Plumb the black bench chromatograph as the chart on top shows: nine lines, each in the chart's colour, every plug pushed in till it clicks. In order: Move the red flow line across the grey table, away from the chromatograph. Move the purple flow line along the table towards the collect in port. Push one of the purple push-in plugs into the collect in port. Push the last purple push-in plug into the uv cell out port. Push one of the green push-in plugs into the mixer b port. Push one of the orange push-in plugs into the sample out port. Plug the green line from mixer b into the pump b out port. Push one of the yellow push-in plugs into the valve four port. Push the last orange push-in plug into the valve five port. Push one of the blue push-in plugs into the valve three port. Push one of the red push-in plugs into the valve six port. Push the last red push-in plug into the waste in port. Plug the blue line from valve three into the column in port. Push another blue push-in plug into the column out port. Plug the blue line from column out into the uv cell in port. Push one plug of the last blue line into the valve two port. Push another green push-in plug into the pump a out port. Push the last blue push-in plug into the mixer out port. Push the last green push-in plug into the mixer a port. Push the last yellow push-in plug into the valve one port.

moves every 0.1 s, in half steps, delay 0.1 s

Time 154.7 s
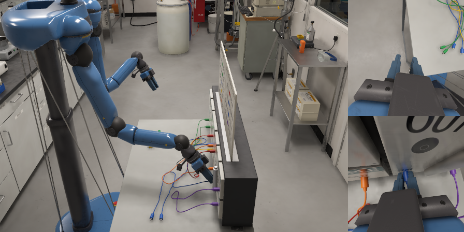C529 R540755553561576477496474404018e427700587 L466725745547587484467501406028e386706703

R501500502
hold
R497498500
R484488503
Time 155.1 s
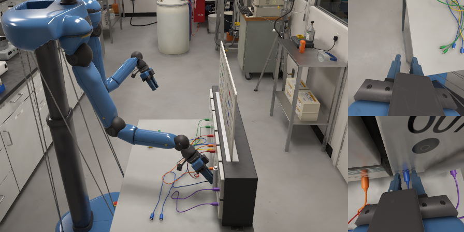C529 R540755553562575477496474404028e427700587 L466725745547587484467501406028e386706703

R464474504
R435452499503508497500
R410436488507518496500
R406442455517542499500
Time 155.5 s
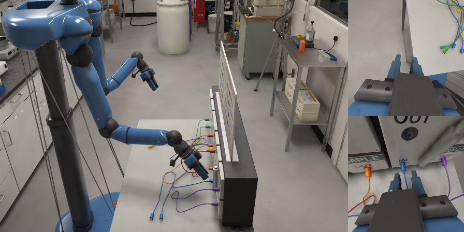C529 R529747553561575476491476403028e418703590 L466725745547587484466501406028e386706703

R416460424526568500478
R425480412528580500500
R428498412527582501500
R427510418524584501500
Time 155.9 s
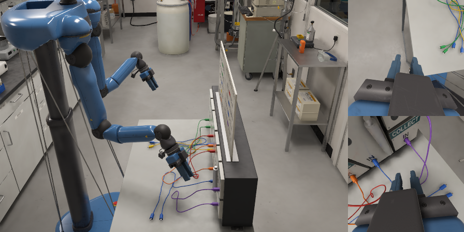C529 R510739537546581463445494417015e410705590 L466725745547587484466501406028e386706703

R423520426521584501500
R417530434520586502500
R412540443517584504500
R420556457512574505500
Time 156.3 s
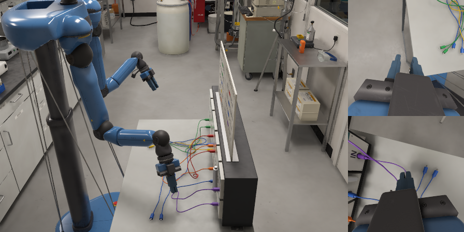C529 R492745521518588456406503467002e413704587 L466725745547587484466501406028e386706703

R433566469508560506500
R458560483504538505500
R482544494501516502500
R494522499
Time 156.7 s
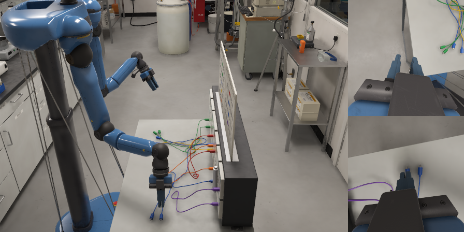C529 R480758515499591458400501505002e414703584 L466725744547587484466501406028e386706703

R498506501
R500500500500500500500
hold
R500500500500500500526
R500500500
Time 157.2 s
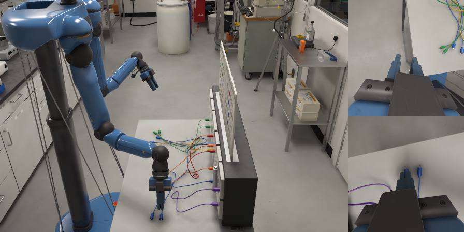C529 R480760515498591458400500505002e415703584 L466725745547587484466501406028e386706703

hold
hold
hold
hold
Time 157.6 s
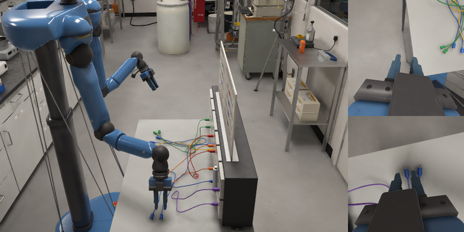C529 R480760515498591458400500505028e414703584 L466725745547587484466501406028e386706703

R500502500
R500514497501502502500
R499528496
R499538496
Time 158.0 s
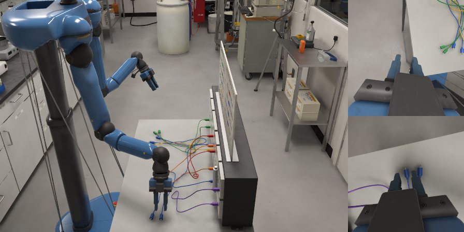C529 R480763515497591458400500506028e415703583 L466725745547587484466501406028e386706703

R499540498
R500532500
R500524500500502500472
hold
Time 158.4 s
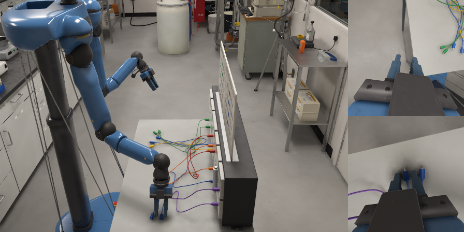C529 R480770514497591458400500507028e416703583 L466725745547587484466501406028e386706703

R500502500
hold
hold
hold
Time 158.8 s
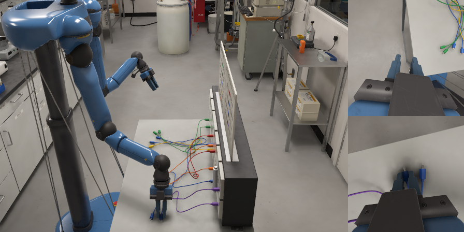C529 R480771514497591458400500507014e417702582 L466725745547587484466501406028e386706703

R500496500
R500480500
R503458503500496500500
R513428513503484500500
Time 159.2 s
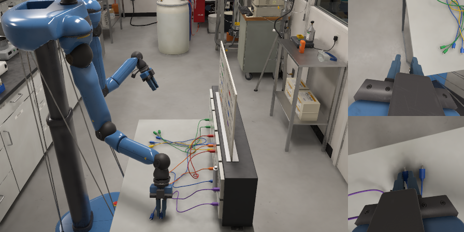C529 R480768514497591458400500507013e416703583 L466725745547587484466501406028e386706703

R528406524507470502500
R548406543510448502500
R565416560513426503500
R572430568510416502500
